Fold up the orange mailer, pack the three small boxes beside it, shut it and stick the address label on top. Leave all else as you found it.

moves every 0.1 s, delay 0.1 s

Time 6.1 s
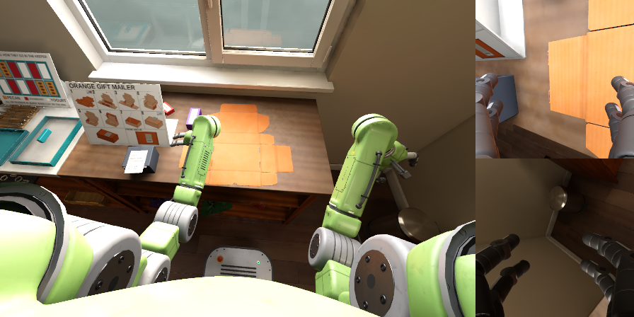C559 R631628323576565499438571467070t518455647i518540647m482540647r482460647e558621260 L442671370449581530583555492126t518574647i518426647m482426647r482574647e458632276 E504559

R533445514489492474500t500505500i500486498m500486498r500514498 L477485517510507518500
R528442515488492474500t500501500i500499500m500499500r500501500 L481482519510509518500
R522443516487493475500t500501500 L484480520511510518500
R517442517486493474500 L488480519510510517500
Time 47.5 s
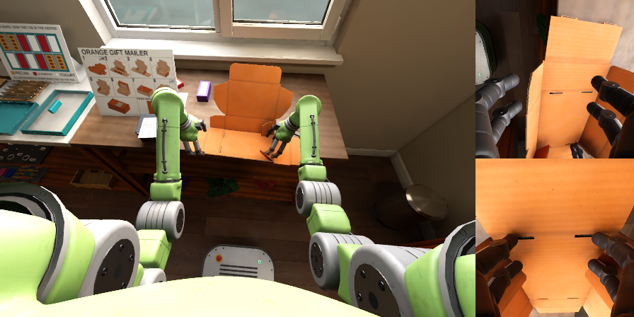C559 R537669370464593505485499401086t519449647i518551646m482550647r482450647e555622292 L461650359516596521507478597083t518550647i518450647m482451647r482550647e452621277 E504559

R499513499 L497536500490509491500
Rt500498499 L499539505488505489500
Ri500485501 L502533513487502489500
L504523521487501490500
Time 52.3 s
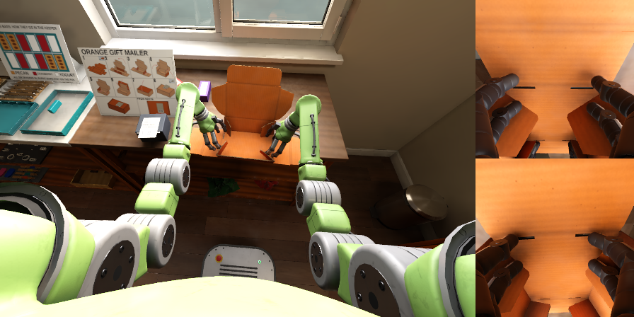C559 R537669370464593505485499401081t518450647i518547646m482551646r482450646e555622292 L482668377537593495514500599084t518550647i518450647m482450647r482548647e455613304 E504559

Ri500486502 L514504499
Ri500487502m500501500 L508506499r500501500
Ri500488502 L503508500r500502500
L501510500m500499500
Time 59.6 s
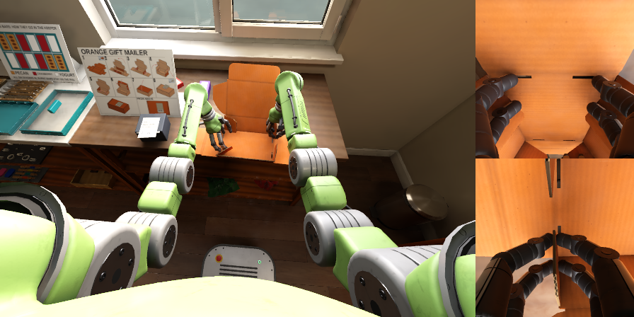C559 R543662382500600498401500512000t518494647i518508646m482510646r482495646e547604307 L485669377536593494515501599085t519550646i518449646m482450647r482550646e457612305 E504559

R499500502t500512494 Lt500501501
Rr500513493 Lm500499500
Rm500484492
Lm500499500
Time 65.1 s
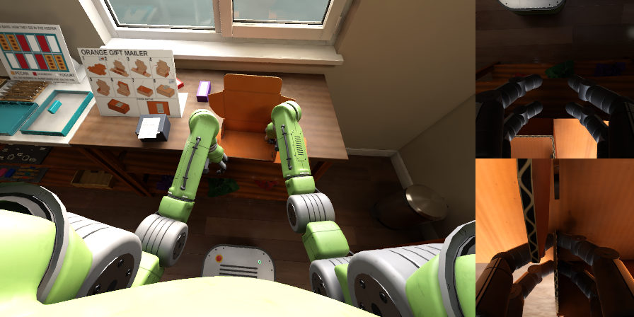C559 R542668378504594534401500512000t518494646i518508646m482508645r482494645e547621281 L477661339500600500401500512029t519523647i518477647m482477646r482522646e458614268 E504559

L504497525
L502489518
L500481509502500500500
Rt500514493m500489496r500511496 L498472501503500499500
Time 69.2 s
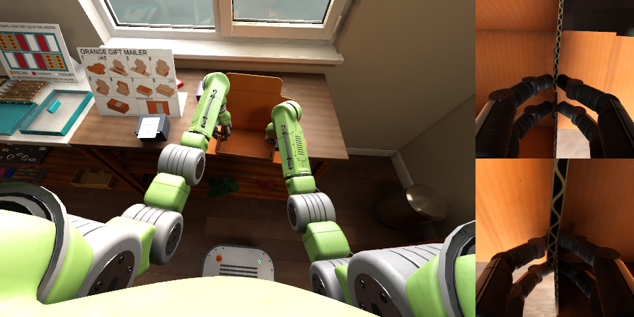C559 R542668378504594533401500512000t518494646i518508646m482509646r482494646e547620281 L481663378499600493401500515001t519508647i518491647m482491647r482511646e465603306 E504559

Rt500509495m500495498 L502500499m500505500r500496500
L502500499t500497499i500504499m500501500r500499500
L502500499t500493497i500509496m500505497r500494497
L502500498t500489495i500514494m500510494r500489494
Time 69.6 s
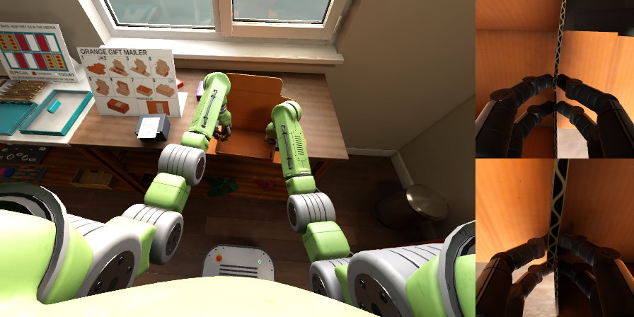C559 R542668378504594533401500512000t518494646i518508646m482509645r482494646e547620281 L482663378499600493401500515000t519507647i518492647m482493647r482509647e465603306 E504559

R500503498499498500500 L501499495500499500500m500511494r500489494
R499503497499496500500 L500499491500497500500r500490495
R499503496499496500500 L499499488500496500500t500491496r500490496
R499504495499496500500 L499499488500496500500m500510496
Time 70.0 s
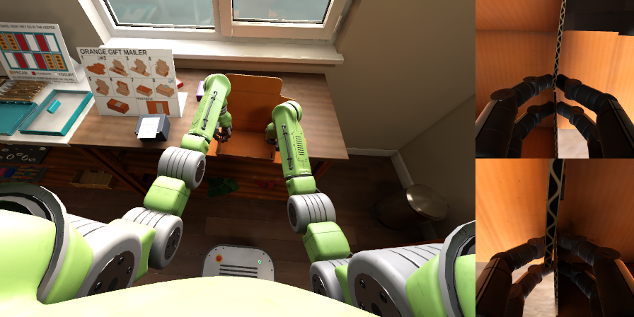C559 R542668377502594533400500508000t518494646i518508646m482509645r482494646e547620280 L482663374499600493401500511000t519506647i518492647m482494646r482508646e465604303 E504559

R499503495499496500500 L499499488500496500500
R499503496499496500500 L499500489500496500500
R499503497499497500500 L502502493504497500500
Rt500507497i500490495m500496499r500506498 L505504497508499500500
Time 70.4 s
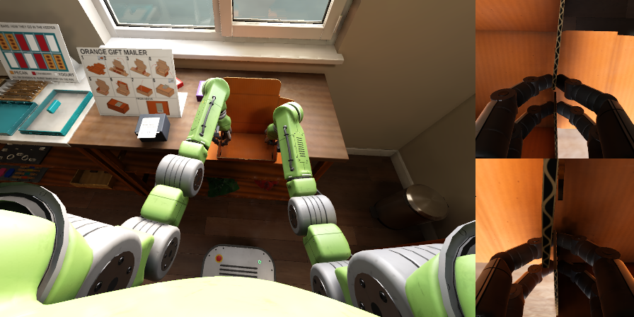C559 R541668376501594533400500503000t518494646i518508646m482509645r482494646e548620279 L482664371500600496400500506000t519506647i518492647m482494646r482509646e464607298 E504559

Rt500502499i500496499m500499500r500502499 L506506498510500499500
R500502498t500499500i500501500m500501500r500499500 L505508498510500499500
R499501498499500500500t500499500i500501500m500501500r500499500 L503510498507500500500
R499501499t500498500i500502500m500502500r500498500 L501511499504500500500
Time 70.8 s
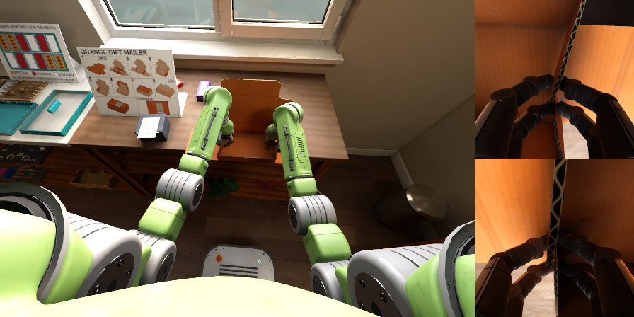C559 R541669377501594533400500503001t518492646i518509646m482510646r482492646e547620280 L485665371501600509400500505000t518506647i518492647m482494646r482508646e464613292 E504559

R500500500t500498500i500502500m500503500r500498500 L499513499502500500500
R500499501500501500500t500493500i500506500m500506500r500493500 L498514499502500500500
Rt500486500i500514500m500512501r500487500 L498515499
R499498501t500483500i500519500m500517501r500483500 L498516498501500500500
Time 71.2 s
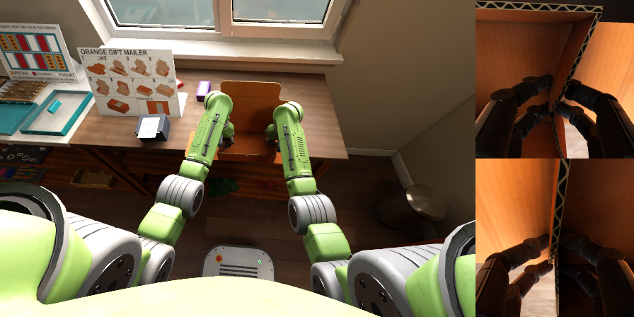C559 R541669377501594533400500504014t518485646i518515646m482516646r482486646e547620280 L485668372501599514400500505000t518506647i518492647m482494646r482508645e464615290 E504559

Ri500514500r500486500 L498515497501500500500
R500497500500501500500i500507500m500507500 L499515497501500500500
L499517497501500501500
L499519497502500501500
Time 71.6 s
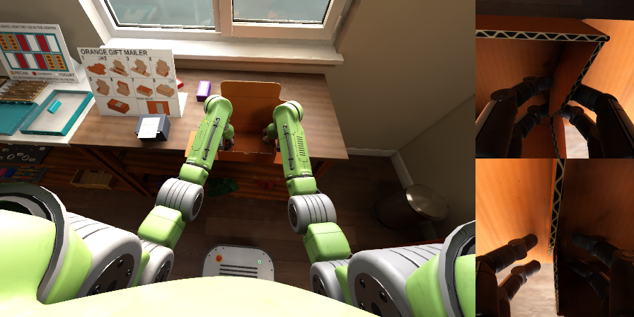C559 R541668377501594533400500504039t518473646i518528646m482528646r482473646e547620281 L485669373501598518400500505000t518506646i518492646m482494646r482508645e463617289 E504559

R500500502 L499520496506500500500
L498519495511500499500
R500499502500501500500 L498519494515501499500
L499519494516501499500
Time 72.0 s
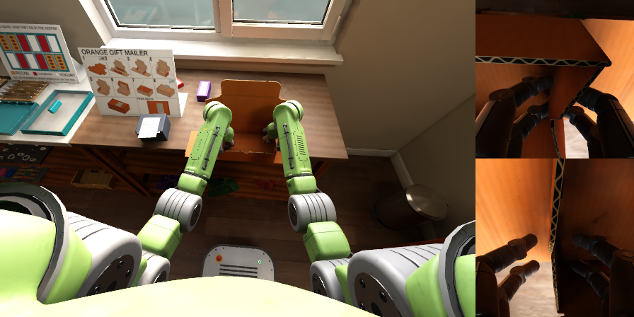C559 R542667378501594533400500505039t518473646i518528646m482528646r482472646e547620282 L485669373502594533400501505000t518505645i518491646m482494646r482509646e461622280 E504559

L499519495510500500500
hold
hold
hold
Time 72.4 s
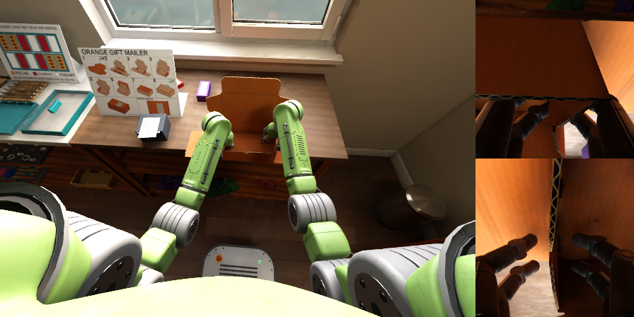C559 R542667378502594533400500505039t518473646i518528646m482528646r482472646e547620282 L485669373503591541400500505000t518505645i518492645m482494646r482510647e460625275 E504559

hold
R500501502
hold
R500501502
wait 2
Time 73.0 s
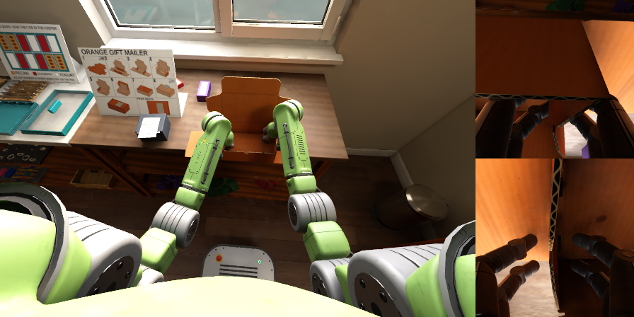C559 R542667378502594533400500505039t518473646i518528646m482528646r482472646e547620282 L485669372503591541400500505000t518505645i518492645m482494646r482510647e460625275 E504559

R501487497497500500500t500496500i500503500m500503500r500496500
R503473493496500500500t500490500i500509500m500509500r500491500
R504465491495500500500t500486500i500514500m500514500r500486500
R504466491495499500500t500483500i500517500m500517500r500483500e501486505 L499520498501500500500
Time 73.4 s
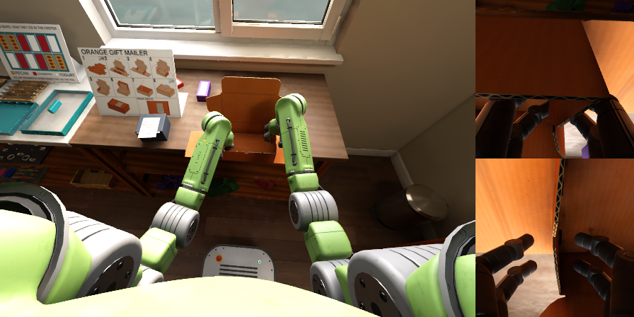C559 R543658375501596529400500505056t518464646i518535646m482535647r482465647e548616283 L485669372503591541400500505000t518505645i518492645m482494646r482510647e460625275 E504559

R507472491496493498500t500486500i500515500m500515500r500485500e502491502
R510482491498488496500e503496497
R511492492499485495500e503501494
R511498493500483494500e503506493 Le498506494
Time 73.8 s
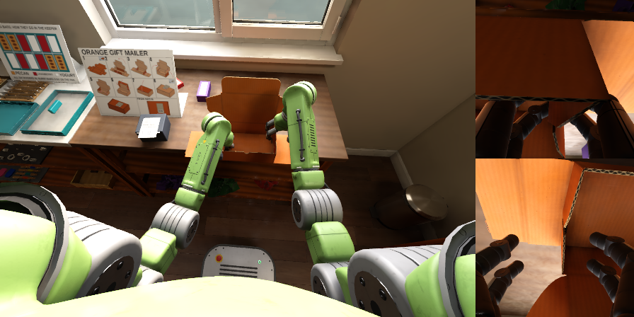C559 R546649371502596527401505490083t518450646i518550646m482549647r482451647e549614282 L485669373503591542400501505000t518505645i518492645m482494646r482510647e460625275 E504559

R511501494501482494500
R511502494501482494500
R511502494501482494500
R511501493501482495500
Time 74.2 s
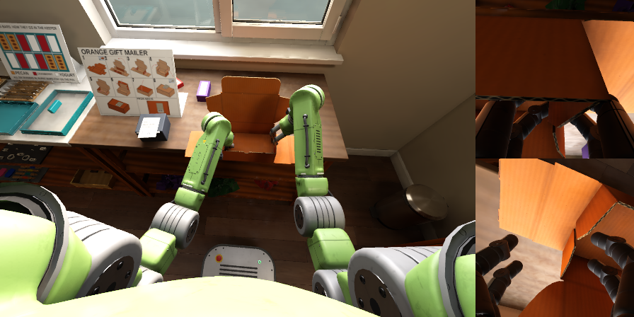C559 R551649367503596529408514464084t518450646i518550646m482550647r482450647e550617278 L485668373503591542400501505000t518505645i518492645m482494646r482510647e460625275 E504559

R511501494502483495500
R511501494502483494500
R511502493502483494500
R512502493502483494500
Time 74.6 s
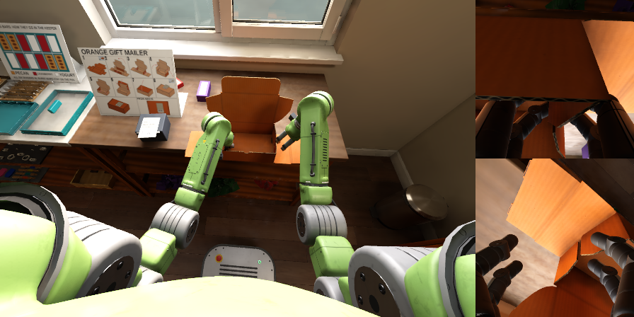C559 R556649364502594533422523442084t518450646i518550646m482550647r482450647e552621273 L485668373503591542400501505000t518505645i518492645m482494646r482510647e460625275 E504559

R512504493503483493500
R513505493504484492500
R514506492505485491500
R514508492506485491500
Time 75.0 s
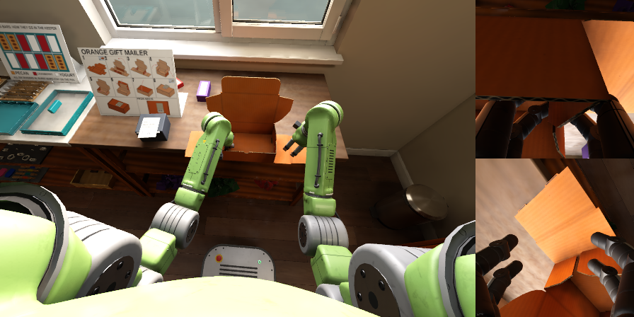C559 R562650360504592540441535427084t518450646i518550646m482550647r482450647e553625266 L485668373503591542400501505000t518505645i518492645m482494646r482510647e460625275 E504559

R514508492507485491500
R514508491507486491500
R515508491507486491500
R515508492508485491500
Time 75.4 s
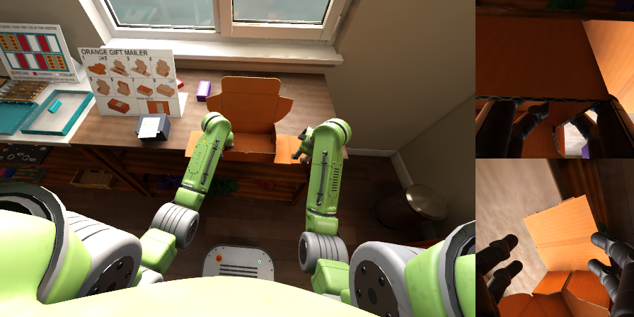C559 R568653356506586551464549421084t518450646i518550646m482550647r482450647e553631256 L485668373503591542400501505000t518505645i518492645m482494646r482510647e460625275 E504559

R515508492508485491500
R514510492507486491500
R513515492507487492500
R512521494506489493500
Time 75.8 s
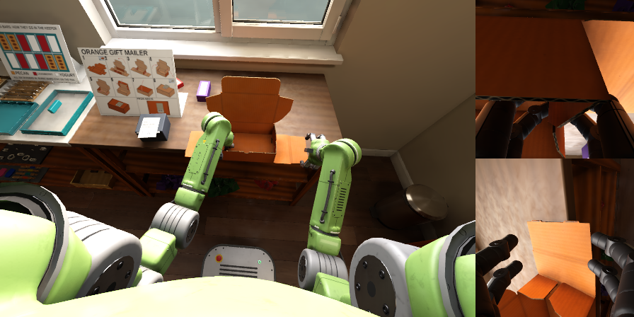C559 R575657353504579561488561422084t518450646i518550646m482550647r482450647e552635246 L485668373503591542400501505000t518505645i518492645m482494646r482510647e460625275 E504559

R507527497504493495500
R503530503
R501522512
R501512520
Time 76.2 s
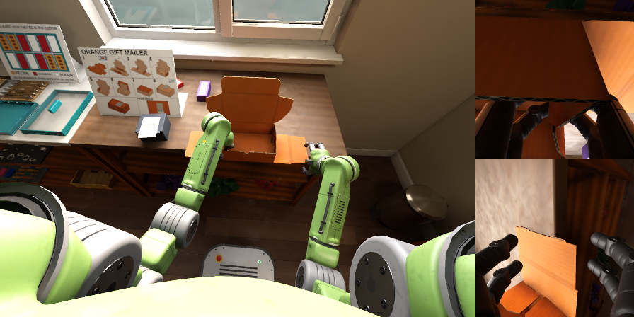C559 R577668354503576564496564424084t518450646i518550646m482550647r482450647e551638243 L485668373503591542400501505000t518505645i518492645m482494646r482510647e460625275 E504559

R501504525
R501502524
R500501516
hold
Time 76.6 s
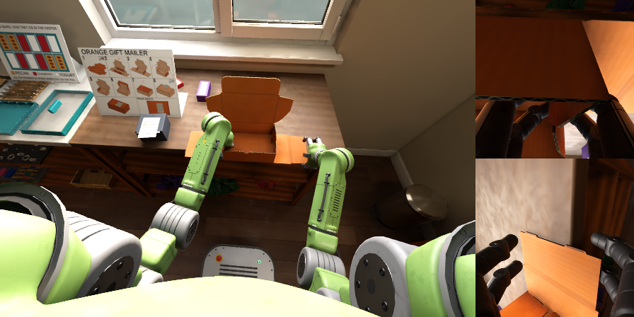C559 R577669362504577564496564424084t518450646i518550646m482551646r482450647e553638250 L485668373503591542400500505000t518505645i518492645m482494646r482510647e460625275 E504559

Rm500499500
hold
R500499502m500498500
R500491502
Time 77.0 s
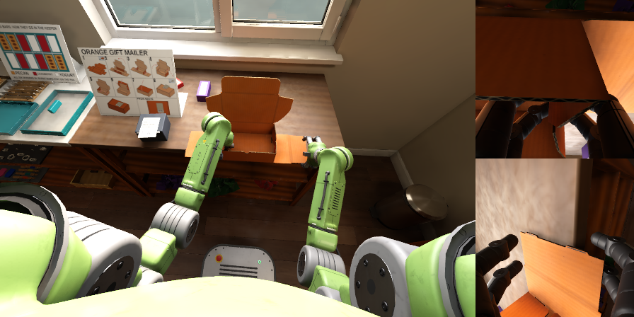C559 R577669362504576564496564424084t518450646i518550646m482551646r482450647e553638251 L485668373503591542400500505000t518505645i518492645m482494646r482510647e460625275 E504559

R499481501
R498476501
R496475502
R493471503m500498500
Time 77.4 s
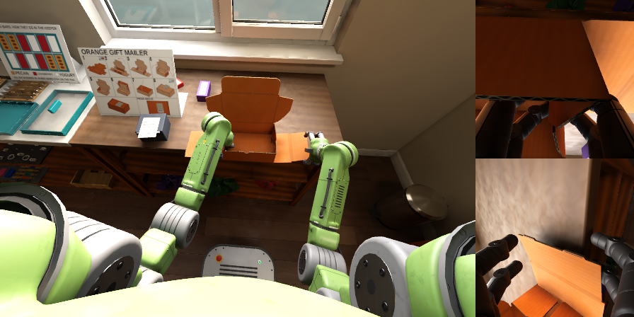C559 R576659362504576565496565424084t518450646i518550646m482551646r482450647e554636252 L485668373503591542400501505000t518505645i518492645m482494646r482510647e460625275 E504559

R489468503m500497501
R483467505
R478468508
R473470511
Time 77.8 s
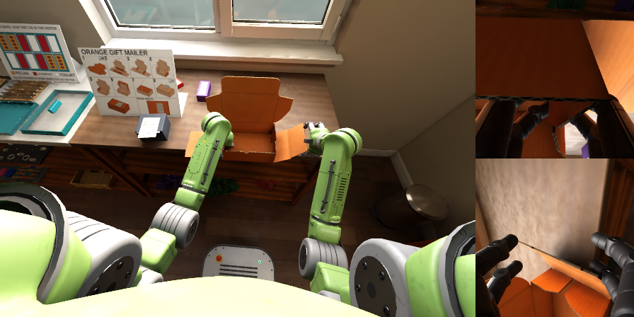C559 R570645363504576565496565424084t518450646i518550646m482551647r482450647e554633256 L485668373503591542400500505000t518505645i518492645m482494646r482510647e460625275 E504559

R470473513m500496500
R466477515
R464483516
R465489516499501500500
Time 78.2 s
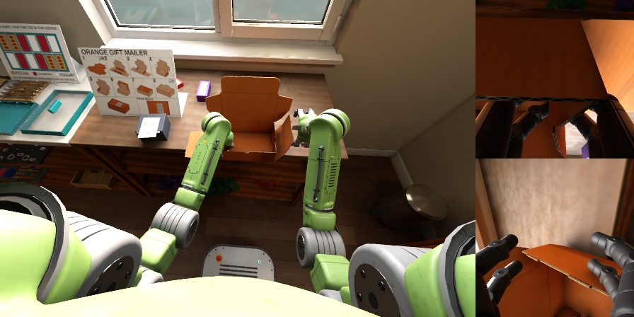C559 R556635368504576564496565424084t518450646i518550646m482549647r482450647e551629264 L485668373503591542400500505000t518505645i518492645m482495646r482510647e460625275 E504559

R467495515
R469500513498500501500
R470505510497499501500
R471509507m500500501
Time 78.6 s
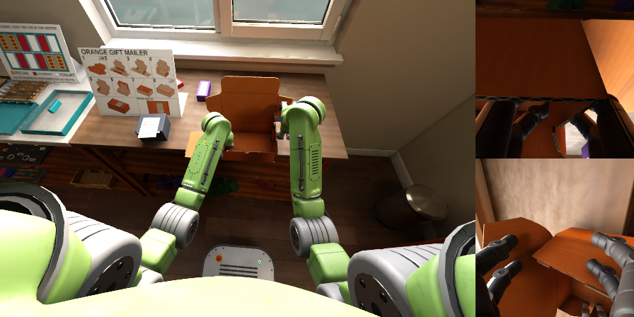C559 R542634373504578562495562422084t518450646i518550646m482548647r482450647e548626270 L485668373503591542400500505000t518505645i518492645m482495646r482510647e460625275 E504559

R472512504499500500500
R473515503m500501500
R475518503
R476518503500502498500m500503499
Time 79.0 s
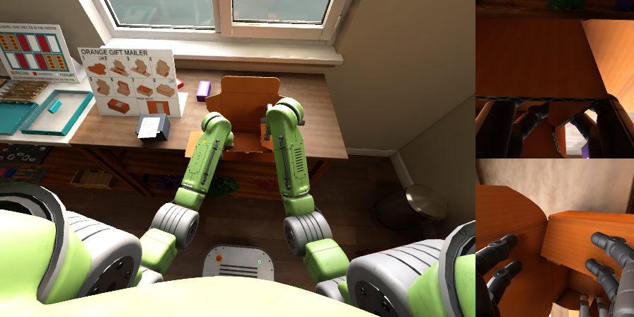C559 R531639374504579561496561421084t518450646i518550646m482546647r482450647e544627270 L485668373503591542400500505000t518505645i518492645m482495646r482510647e460625275 E504559

R479515503500503497500m500504499
R487510502500502497500m500505499
R496505501500501499500m500506500
R500502501
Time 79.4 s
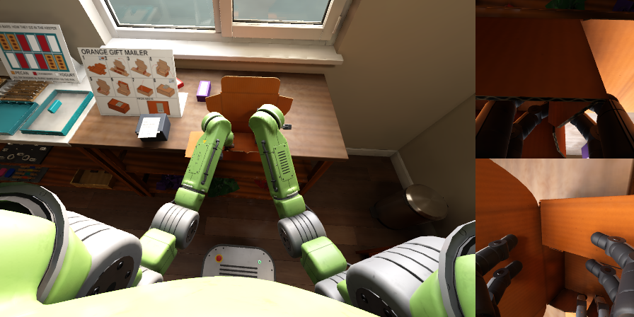C559 R525643374509579561495562422084t518450646i518550646m482548646r482450647e542627270 L485668373503591542400501505000t518505645i518492645m482495646r482510647e461625275 E504559

Rm500506500
R500503502
R496509502498501497500m500506500
R493517503498503495500i500501501m500506500
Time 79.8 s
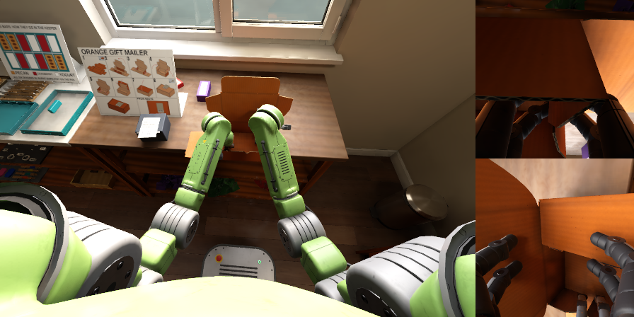C559 R525644374511579560495561421083t518450646i518549646m482549647r482450647e541627271 L485668373503591542400501505000t518505645i518492645m482495646r482510647e460625275 E504559

R492522503498503495500
R494522503499502497500m500501500
R499521502500502499500i500505500m500497500
R506520501502501501500i500506500
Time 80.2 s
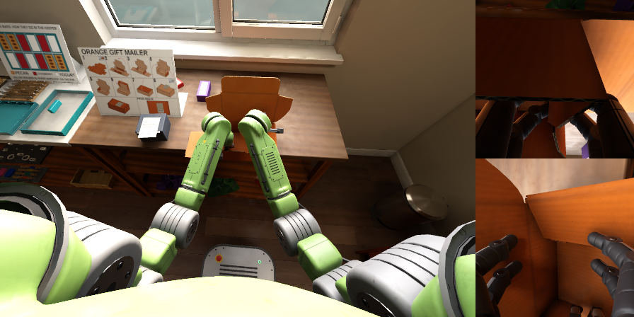C559 R523653375517579559495560420081t518450646i518547647m482553647r482450647e540628271 L485668373503591542400501505000t518505645i518492645m482495646r482510647e461625275 E504559

R511516500505501504500m500497500
R513512500507502506500i500506500
R513510500508503506500i500506500
R512509500508502505500
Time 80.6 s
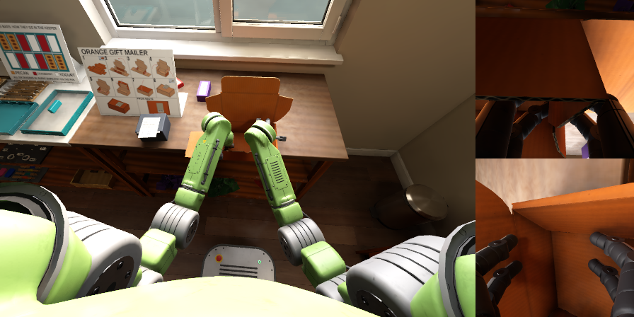C559 R527657374514575565489566426085t518450646i518550647m482550647r482450647e543632265 L485668373503591542400501505000t518505645i518492645m482495646r482510647e460625275 E504559

R511508499508500502500
R510506498507499499500
R510504498506499498500i500502499
R509503498504499498500i500501499
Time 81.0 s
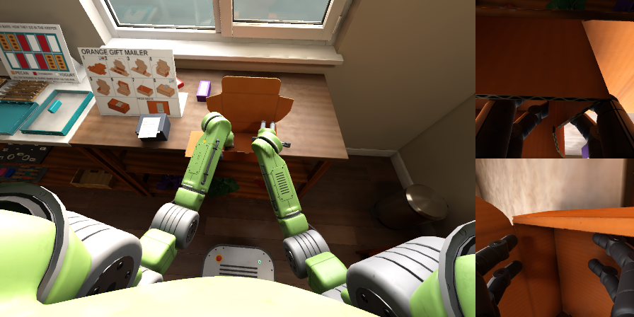C559 R531659374513568572488573433087t518450646i518553647m482550647r482450647e546635258 L485668373503591542400501505000t518505645i518492645m482495646r482510647e460625275 E504559

R508502499503499499500i500500499
R507502500i500499499
R507501500i500498500
R507501500500499499500i500497500
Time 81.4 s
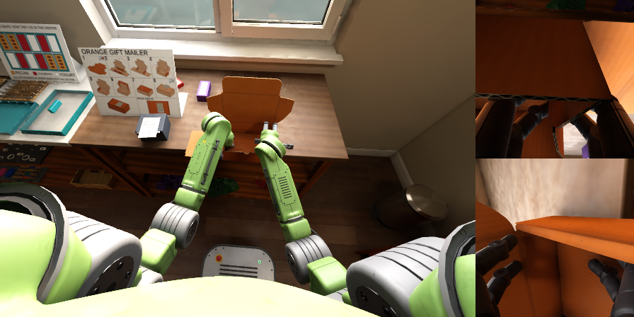C559 R534659373513567573488574434088t518450646i518554646m482550647r482450647e547636256 L485668373503591542400501506000t518505645i518491645m482495646r482510647e461625275 E504559

R507501501i500496500
R507500501499499498500i500495500
Ri500494501
R504500501
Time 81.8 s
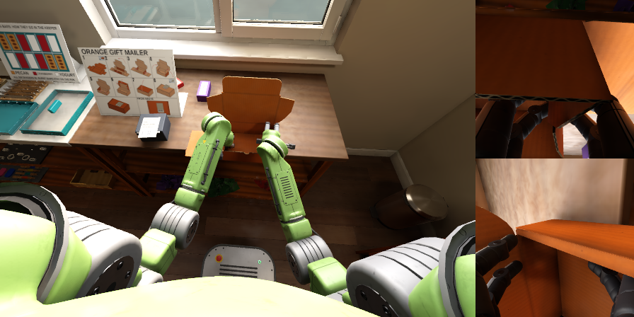C559 R535659373513568573489574433087t518450646i518553646m482550647r482450647e547636256 L485668373503591542400501506000t518505645i518491645m482495646r482510647e461625275 E504559

Ri500494501
Ri500493501
R504500501499499499500
R505499501493500499500i500492500
R505497501487501500500i500492500
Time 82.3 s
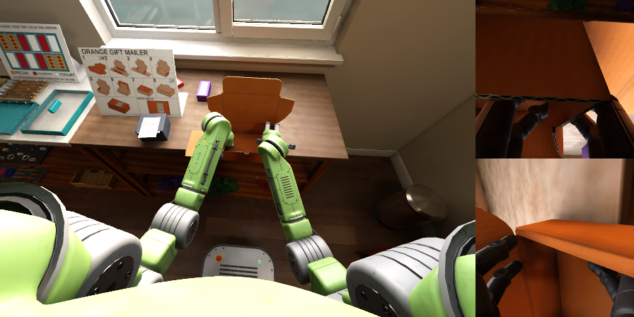C559 R535659373513570570488571431086t518450646i518551647m482550647r482450647e547635258 L485668373503591542400501506000t518505645i518491645m482495646r482510647e461625275 E504559

R505496501484502500500
R505495500484502500500i500494500
R505498500489500499500
R505503501t500501501
